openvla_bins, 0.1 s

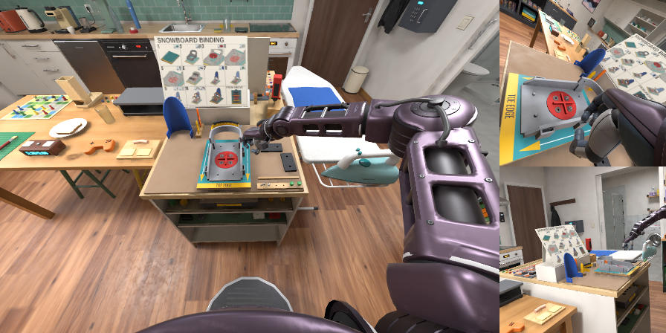R 1 -60 611, -11 63 77, -72 -59 37, 7, tips 14 25 90, 15 51 91, 6 36 62, -9 34 55, -18 33 50. Base. Head 0 50. Camera 573, 0 -64 -77

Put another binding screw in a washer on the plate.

128 128 129 128 128 128 16 128 128 128 128 128 128 128 128 127 128 128 126 128 128 127 128 128 128 128 128
